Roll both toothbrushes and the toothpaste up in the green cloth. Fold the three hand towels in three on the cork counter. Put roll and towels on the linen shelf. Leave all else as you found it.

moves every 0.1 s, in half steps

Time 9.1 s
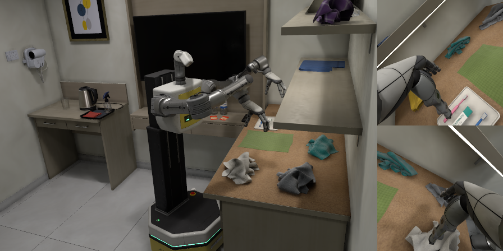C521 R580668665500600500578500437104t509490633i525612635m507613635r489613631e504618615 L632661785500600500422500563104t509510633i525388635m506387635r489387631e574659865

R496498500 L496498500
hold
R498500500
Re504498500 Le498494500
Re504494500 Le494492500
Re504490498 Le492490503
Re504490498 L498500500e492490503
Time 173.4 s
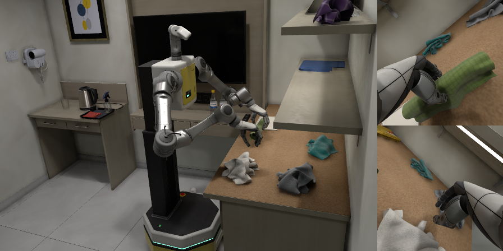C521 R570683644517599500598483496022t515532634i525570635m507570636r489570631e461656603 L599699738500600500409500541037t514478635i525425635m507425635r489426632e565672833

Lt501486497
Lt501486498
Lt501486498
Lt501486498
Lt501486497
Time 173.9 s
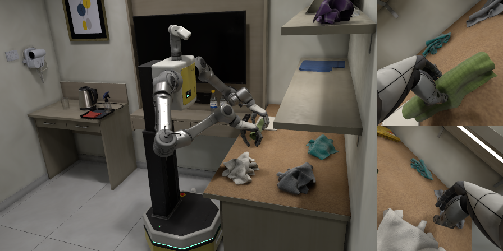C521 R570683644517599500598483496022t515532634i525570635m507570636r489570631e461656603 L599699738500600500409500541037t514478635i525425635m507425635r489426632e565672833

Lt501486497
Lt501486497
Lt501486497
Lt501486498
Lt501486498
Lt501486498
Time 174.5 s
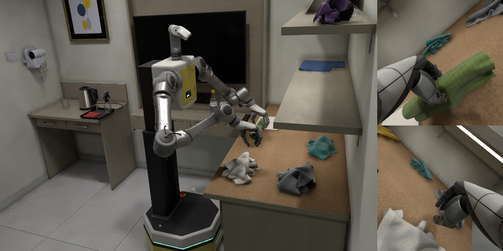C521 R570683644517599500598483496022t515532634i525570635m507570636r489570631e461656603 L599699738500600500409500541037t514478635i525425635m507425635r489426632e565672833

Lt501486497
L502498504498500498500t501486497
L509496507t501486497
L521496516498498496500t501486497
L534496524497498492500t501486498
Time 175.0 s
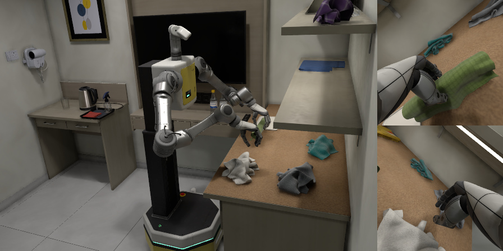C521 R570683644517599500598483496022t515532634i525570635m507570636r489570631e461656603 L602699739502600499409502541037t514478634i525425635m507425635r489426632e565672835

L544496531495496490500t501486498
L551496536495496488500t501486498
L557496540495496488500t501486497
L559496542495498488500t501486497e495476538
L559496540495498488500t501486497e495476536
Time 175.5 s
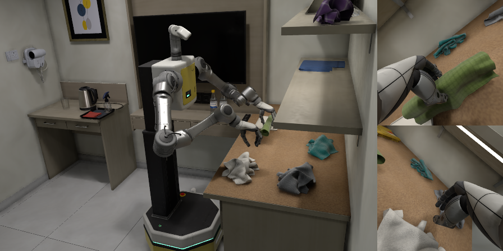C521 R570683644517599500598483496022t515532634i525570635m507570636r489570631e461656603 L615698748510599496408511538037t514478635i525425635m507425635r489426632e563667844

L557496538495498488500t501486497
L559496538495498488500t501486498
L557498538495500490500t501486498
L561498538495500490500t501486498
L563500539495500490500t501486497
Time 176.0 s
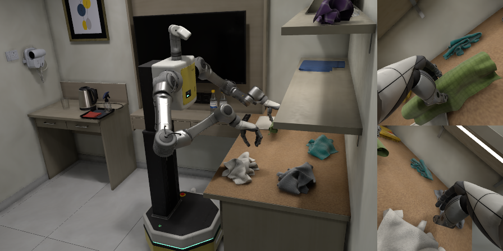C521 R570683644517599500598483496022t515532634i525570635m507570636r489570631e461656603 L631698757519598492409520537037t514478635i525425635m507425635r489426632e561663851

L567500541497500490500t501486497
L569500541497500490500t501486497e505482512
L571498541497500490500t501486497e507484510
L569500541495500490500t501486498e506488506
L565500539495498490500t501486498
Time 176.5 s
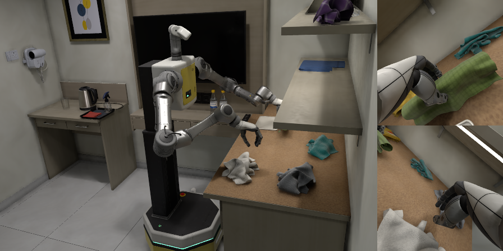C521 R570683644517599499598483496022t515532634i525570635m507570636r489570631e461656603 L651699768527596488412529537037t514478635i525425635m507425635r489426632e562658854

L563498539497498490500t501486498
L559500534497500492500t501486497
L554500530497500492500t501486497
L544500527497500492500t501486497
L536500521498500494500t501486497
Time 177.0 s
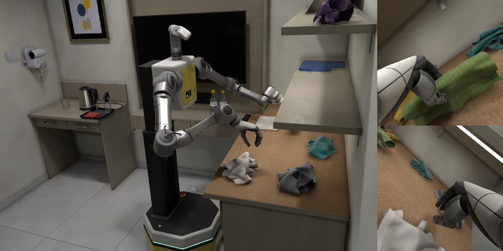C521 R571683644517599499598483496022t515532634i525570635m507570636r489570631e461656603 L666699776532594486414535536037t514478635i525425635m507425635r489426632e564657854

L525502516498500494500t501486498
L517502509t501486498
L510508505500498496500t501486498
L508512503500498496500t501486497
L506518506498500496500t501486497
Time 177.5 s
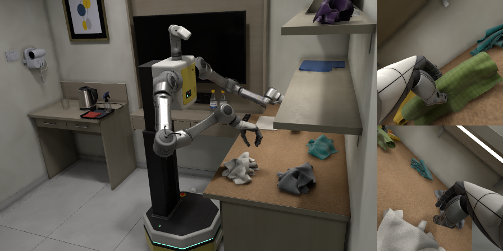C521 R570683644517599499598483496022t515532634i525570635m507570636r489570631e461656603 L670701778535592485414538535037t514478635i525425635m507425635r489426632e564659851

L506518506498500496500t501486497
L504518504500500496500t501486497
L502516502t501486498
L498514502t501486498
L496510500t501486498
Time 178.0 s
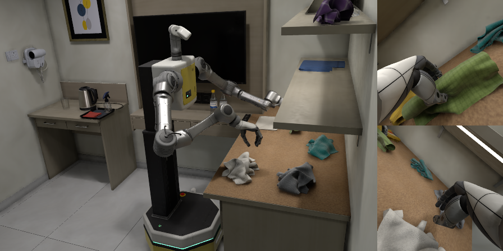C521 R570683644517599499598483496022t515532634i525570635m507570636r489570631e461656603 L672707779537592485415540535037t514478635i525425635m507425635r489426632e562663849

L490508503t501486497
L486508505500500502500t501486497
L481508507t501486497
L479506508500500502500t501486497
L479506508502500502500t501486498
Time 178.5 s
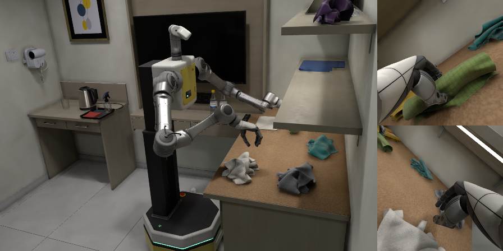C521 R570683644517599499598483496022t515532634i525570635m507570636r489570631e461656603 L668709780536592485415539535037t514478634i525425635m507425635r489426632e560664851

L481504507502500502500t501486498
L482504507500500504500t501486498
L486502505t501486497
Lt501486497
Lt501486497
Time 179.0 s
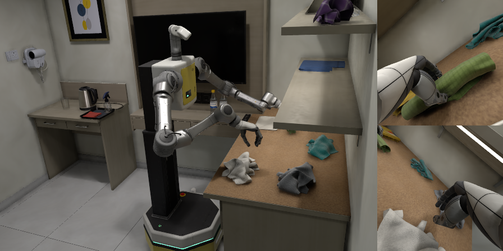C521 R570683644517599499598483496022t515532634i525570635m507570636r489570631e461656603 L665710781534593485414537535037t514478634i525425635m507425635r489426632e558664853

Lt501486498
Lt501486498
Lt501486498
L496496502t501486497
L492496503502500500500t501486497
L488498503502500502500t501486497
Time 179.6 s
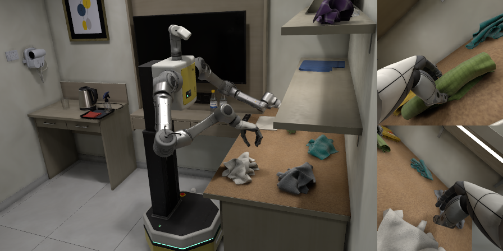C521 R571683644517599499598483496022t515532634i525570635m507570636r489570631e461656603 L665710782534593485414537535037t514478635i525425635m507425635r489426632e558664853

L484500505502500506500t501486497e507482510
L481498507502500506500t501486498e507478514
L479498508503500508500t501486498
L477498510503500508500t501486498
L477498508503500508500t501486497
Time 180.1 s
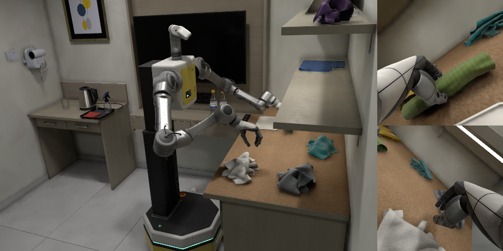C521 R570683644517599499598483496022t515532634i525570635m507570636r489570631e461656603 L660711784529595487412531536037t514478635i525425635m507425635r489426632e558659857

L479498508505500508500t501486497
L481500507t501486497
L484498507502500504500t501486497
L486498505500500504500t501486498
Lt501486498
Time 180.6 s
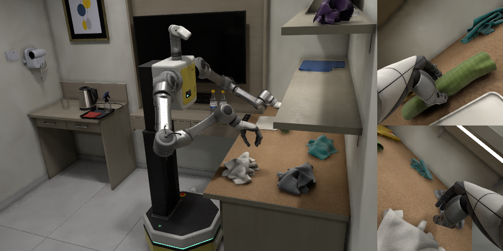C521 R570683644517599499598483496022t515532634i525570635m507570636r489570631e461656603 L656711785524596490411526536037t514478634i525425635m507425635r489426632e557656860

L496498500500500502500t501486498
Lt501486497
Lt501486497
Lt501486497
Lt501486498
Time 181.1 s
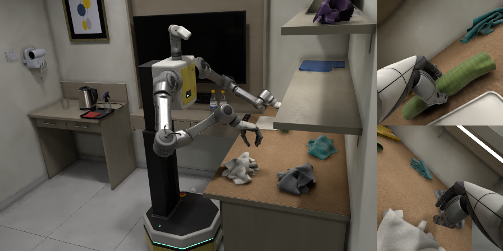C521 R571683644517599499598483496022t515532634i525570635m507570636r489570631e461656603 L656711785523597490410525536037t514478635i525425635m507425635r489426632e558656860

Lt501486498
L496496498t501486498
Lt501486497
Lt501486497
L498498500t501486497
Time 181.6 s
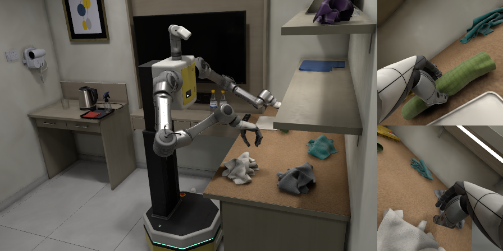C521 R570683644517599499598483496022t515532634i525570635m507570636r489570631e461656603 L655711785523597490410525536037t514478635i525425635m507425635r489426632e557656860

Lt501486497
Lt501486498
L498500500502500502500t501486498
L498502500502500506500t501486498
L500504498505500510500t501486497
L500506498507500514500t501486497
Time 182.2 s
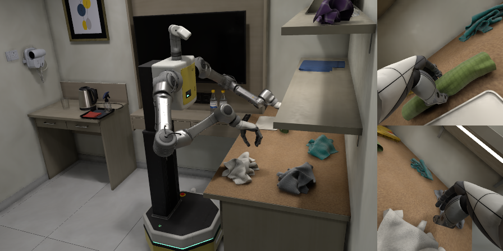C521 R570683644517599499598483496022t515532634i525570635m507570636r489570631e461656603 L655712785519598492409520537036t514478635i525425635m507425635r489426632e559654860

L500508500507500518500t501486497
L500508500507500518500t501486497
L500508500507500518500t501486498
L498508500507502516500t501486498
L500504500505502512500t501486498
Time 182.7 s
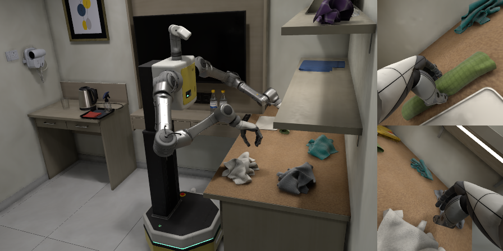C521 R571683644517599499598483496022t515532634i525570635m507570636r489570631e461656603 L655715785504600498408504538036t514478635i525425635m507425635r489426632e567648857

L498504500503500508500t501486497
L498500498t501486497
Lt501486497
Lt501486498
Lt501486498
Lt501486498
Lt501486497
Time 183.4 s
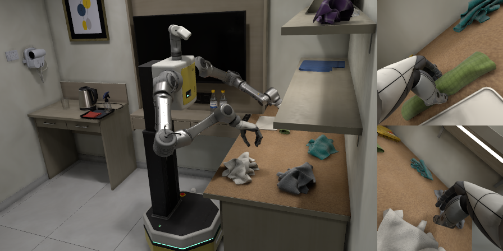C521 R570683644517599499598483496022t515532634i525570635m507570636r489570631e461656603 L655716785501600499408502538037t514478635i525425635m507425635r489426632e568647856

Lt501487497i499507499
Lt501492498i500502499m500500499r500498499
Lt500500499i500494500m500493500r500492500
Lt499506500i500490500m500490500r500489500
Lt499508500i500491500m500491500r500491500
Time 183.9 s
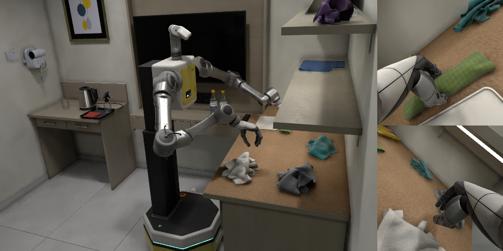C521 R570683644517599499598483496022t515532634i525570635m507570636r489570631e461656603 L655716785501600499408502538048t513481634i525417636m507417635r489417632e568647856

Lt499506500m500496500
Lt500502500i500499500
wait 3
L498490500
L498482500
L498470500
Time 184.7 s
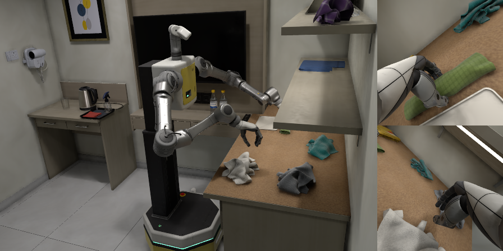C521 R570683644517599499598483496022t515532634i525570635m507570636r489570631e461656603 L655714785501600499408502538054t513484634i525415636m507414635r489414631e568646857

L498462500
L498454500
L498452500
L496456500
L492460501e507472508
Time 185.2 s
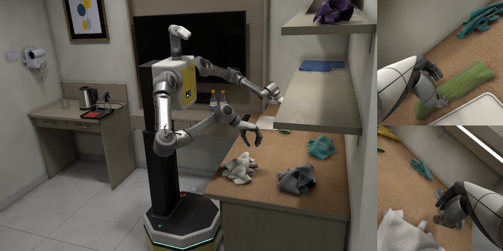C521 R570683644517599499598483496022t515532634i525570635m507570636r489570631e461656603 L655704785502600499408502538054t513484634i525415636m507414635r489414631e569641859

L474464500
L458464501
L440464498500500502500
L428462499
L420464498
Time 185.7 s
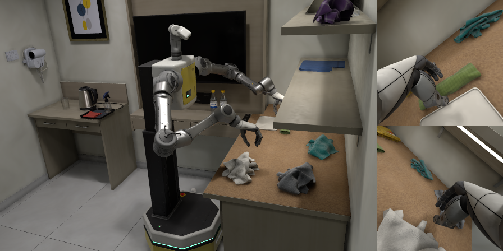C521 R570683644517599499598483496022t515532634i525570635m507570636r489570631e461656603 L644695785501600499408501538054t513484634i525415636m507414635r489414631e565634866

L418468498500500502500
L422472498
L432476499
L448484500502500504500
L466488499
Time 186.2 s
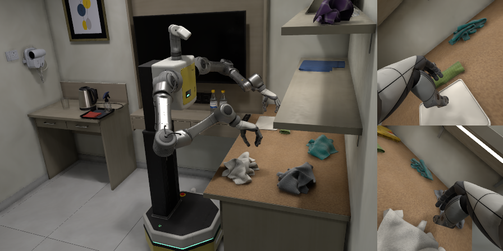C521 R570683644517599499598483496022t515532634i525570635m507570636r489570631e461656603 L627689785501600499407501538054t513484634i525415636m507414635r489414631e559628873

L482492499
hold
hold
R498498500
L498500498t500498500i500502500m500502500r500502500
L499500490500500498500t500497500m500501500r500503500
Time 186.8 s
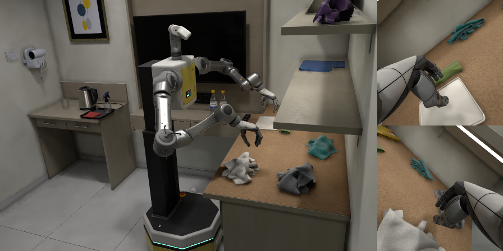C521 R571683644517599499598483496022t515532634i525570635m507570636r489570631e461656603 L624688785499600500407499538053t513484634i525415636m507415635r489414631e559627873

L504502480498500496500t501492500i500504500m500502500
L509506465498500494500t500499500i500501500m499500500
L514510451497500492500t500496500i500503500m500502500e527546464
L521512434497500490500t500502500i500499500m500501500
L524514424495500488500i500499500
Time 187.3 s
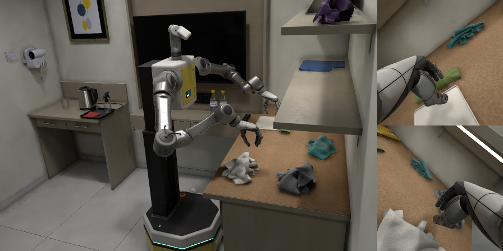C521 R571683644517599499598483496022t515532634i525570635m507570636r489570631e461656603 L627690775505600498408505538045t514479634i525419636m507417635r489416632e564637866

L528516414495502488500
L529516412495502488500
L531518409495500488500
L531518411495500488500
L532516415495500488500
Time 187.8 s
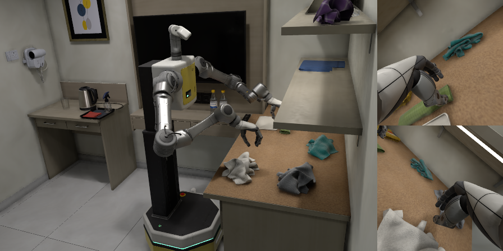C521 R571683644517599499598483496022t515532634i525570635m507570636r489570631e461656603 L636695752514599494409515538047t513481634i525417636m507417635r489416632e572654847

L532514423495500488500
L531514433e521528434
L530512442498500494500e522518440
L530510446498500494500e520514442
L532512447
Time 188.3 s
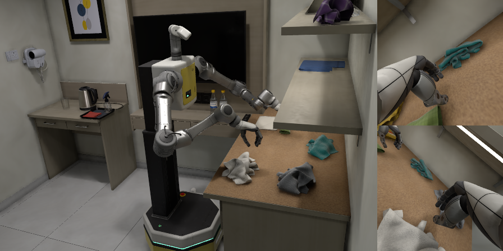C521 R570683644517599499598483496022t515532634i525570635m507570636r489570631e461656603 L644699736519598492410521538047t513481634i525417636m507417635r489416632e578661830

L536512445498500496500
L536512445
L536510447498500496500
L536508449
L534508451498500496500
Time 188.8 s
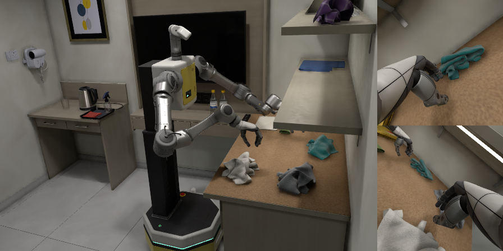C521 R570683644517599499598483495022t515532634i525570635m507570636r489570631e461656603 L655702720522597491410524537047t513481634i525417636m507417635r489416632e582663814

L535508453
L531508458e514494445
L527508464e512492451
L524504470e509494457
L520504476498500498500e505498462
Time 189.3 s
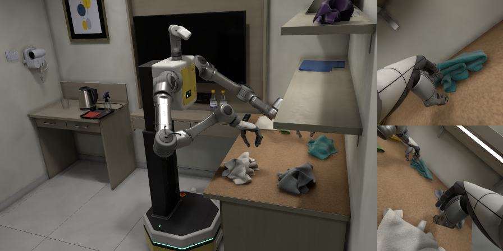C521 R570683644517599500598483495022t515532634i525570635m507570636r489570631e461656603 L663705709523597490411525537047t513481634i525417636m507417635r489416632e585662801

L513500483e504498472
L507502489500500498500e502498480
hold
hold
hold
hold
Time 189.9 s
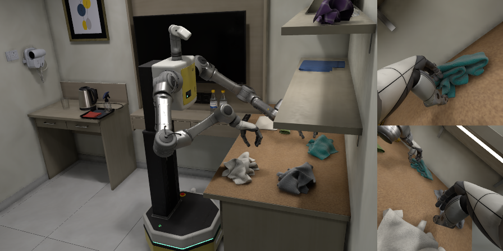C521 R570683644517599500598483496022t515532634i525570635m507570636r489570631e461656603 L665705706524597490411526537047t513481634i525417636m507417635r489416632e585661798

hold
hold
L500498504
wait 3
L498502502
L498506502
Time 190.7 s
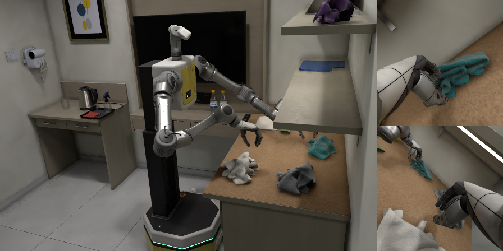C521 R570683644517599500598483496022t515532634i525570635m507570636r489570631e461656603 L665706707524597490411526537047t513481634i525417636m507417635r489416632e585661798

L500514500
L502518500
L500522500
L500524500500500502500
L500524500
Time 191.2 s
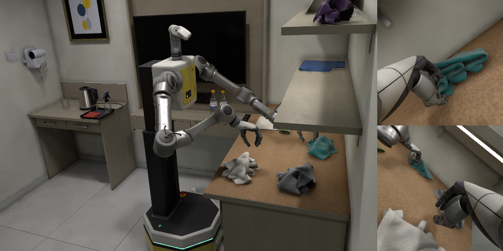C521 R570683644517599500598483496022t515532634i525570635m507570636r489570631e461656603 L666711706523597490411525537047t513481634i525417636m507417635r489416632e584663796

L502520500
L500516500
L500510500
hold
L498500502i500501500
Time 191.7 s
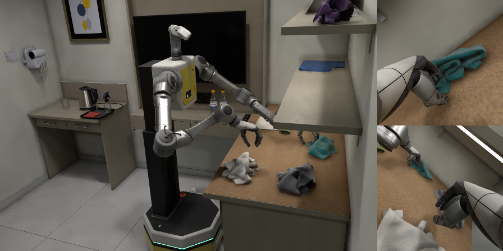C521 R570683644517599500598483496022t515532634i525570635m507570636r489570631e461656603 L666715706523597490411525537048t513481634i525417636m507417635r489416632e583665794

hold
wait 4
L500500502500500502500t501497500i500504500m500503500r500504500
Lt501495500i500506500m500505500r500505500
L498498502500500502500i500506500m500505500r500505500
L498500502502500502500t501496500i500506500m500505500r500505500
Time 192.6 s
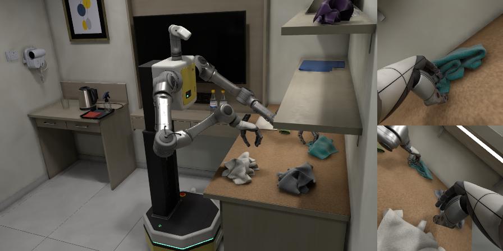C521 R570683644517599500598483496022t515532634i525570635m507570636r489570631e461656603 L666715706522597490410524537041t514477634i525420636m507421635r489421632e583664794

L500500502502500504500t501496500i500506499m500505500r500505500
L500500500502500506500i500507499m500505500r500505500
L500500502502500506500t501496500i500506500m500505500r500506500
L500500502502500506500t501496500m500505500r500505500
L500502502502500506500t501496500i500505500m500505500r500506500
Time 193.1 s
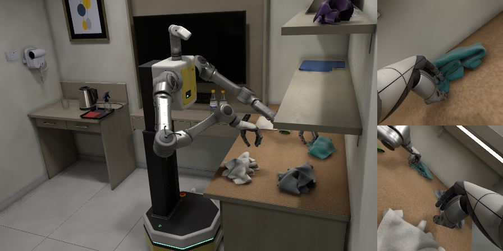C521 R570683644517599500598483496022t515532634i525570635m507570636r489570631e461656603 L666715706519598492410520538027t515472634i525428636m507429635r489429632e584663793

L500502502502500506500t501496500i500506500m500505500r500506500
L500502502502500506500t501496500i500506500m500505500r500506500
L498502500502500506500t501496500i500507499m500506499r500506500
L498504500502500506500t501496500i499508499m500506499r500506500
L498504502503500508500t501496500m500505500r500506500
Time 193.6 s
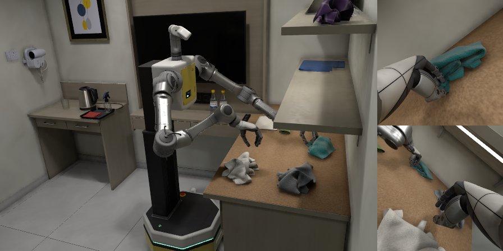C521 R570683644517599500598483496022t515532634i525570635m507570636r489570631e461656603 L667715705514599494409515538013t516465634i525436636m507436635r489440632e586661791

L500504502t501496501i500506500m500504501r500506500
L500506502502500506500i500507500m500504501r500506500
Lt501495500i500507499m500505500r500505499
L498506502502500504500t501493500i499504499m500505500
Lt501492500m500506500
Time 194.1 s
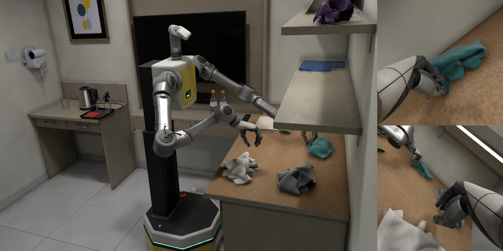C521 R570683644517599500598483496022t515532634i525570635m507570636r489570631e461656603 L667715705510599496408511538003t517461635i526441637m507442636r489448631e587659789

L496506502500500504500t502491499i499502499m500501499r500501500
Lt501491497i499507498m500502499
Lt502487496i499511497m500503499
Lt502486495i498512497m500504499
L498506502t501487496
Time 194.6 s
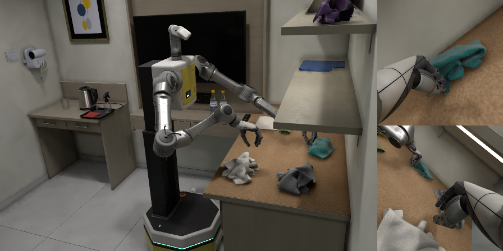C521 R570683644517599500598483496022t515532634i525570635m507570636r489570631e461656603 L667715706509600496408509538000t517457635i526442637m507447635r489449631e587659789

Lt502487495
Lt502486495m499502499
Lt502486496i498510497
Lt502486496
Lt502486496
Lt502487496
Lt502487496
Lt502487496
Lt502487496
Lt502487496
Lt502487496
Lt502487496
Lt502487496
Lt502487496
Lt502486496
Lt502486496
Lt502484494i496511496m500502499
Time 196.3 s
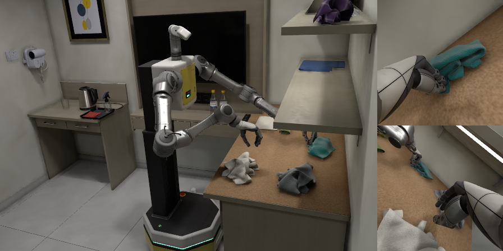C521 R570683644517599500598483496022t515532634i525570635m507570636r489570631e461656603 L667715706508600496408509538000t517456636i527443637m506448634r489449631e587659789

L494506502t503477490i495515494m500505498
L490504503t503474489i495517493
L484504505t503475489m500505498
L477504508t503476490
L469502508502500502500t502479491
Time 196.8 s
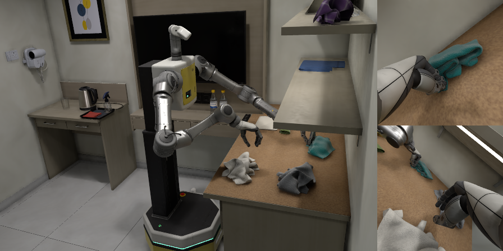C521 R570683644517599500598483495022t515532634i525570635m507570636r489570631e461656603 L664716706508600496408509539000t518450634i525444636m506449634r489449631e586660791

L463502511t502480491i496517493
L459502511t502479491
L457502511t502479491
L453502512500500502500t502480491
L449502512t502480491
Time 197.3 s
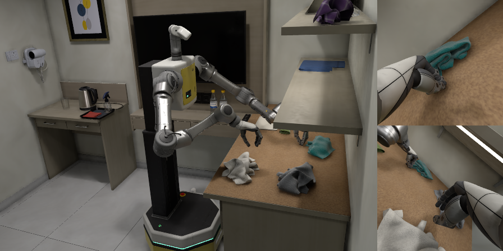C521 R570683644517599500598483496022t515532634i525570635m507570636r489570631e461656603 L654717708507600497408508538000t518450634i525443637m506449634r489449631e583664798

L447504512t502480491
L445506512502500504500t499504501i500503499m500496501r500496500
L445506512t499505500i500502499
L443506514
L445508514t502492497i498509497m500501500
